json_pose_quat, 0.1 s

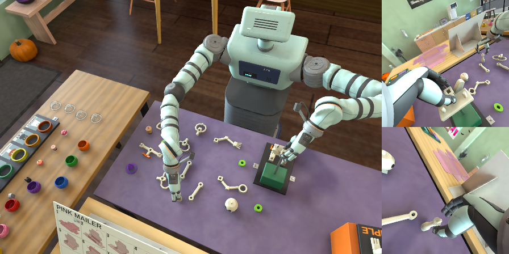R 766 -130 88, 0 -1 -100, 92 39 -1, 34, tips 13 16 105, 18 62 105, 3 62 105. L 537 202 257, -1 -37 -93, -100 2 1, 21, tips 13 -23 106, 18 -57 107, 3 -57 108. Base. Camera 1064 135 1098, -49 -28 -82, -41 91 -7
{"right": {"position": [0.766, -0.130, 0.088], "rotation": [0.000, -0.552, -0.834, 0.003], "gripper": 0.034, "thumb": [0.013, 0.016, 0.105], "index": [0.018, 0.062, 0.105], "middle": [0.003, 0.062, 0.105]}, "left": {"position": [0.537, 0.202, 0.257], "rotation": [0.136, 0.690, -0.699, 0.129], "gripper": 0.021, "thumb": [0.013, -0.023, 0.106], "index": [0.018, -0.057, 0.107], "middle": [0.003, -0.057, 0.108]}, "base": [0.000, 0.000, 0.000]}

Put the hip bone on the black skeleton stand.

{"right": {"position": [0.767, -0.130, 0.076], "rotation": [0.001, -0.552, -0.834, 0.002], "thumb": [0.012, 0.016, 0.105], "middle": [0.003, 0.063, 0.105]}, "left": {"position": [0.537, 0.203, 0.254], "rotation": [0.133, 0.691, -0.701, 0.121], "gripper": 0.006, "thumb": [0.014, -0.040, 0.102], "index": [0.017, -0.049, 0.105], "middle": [0.003, -0.049, 0.105]}}
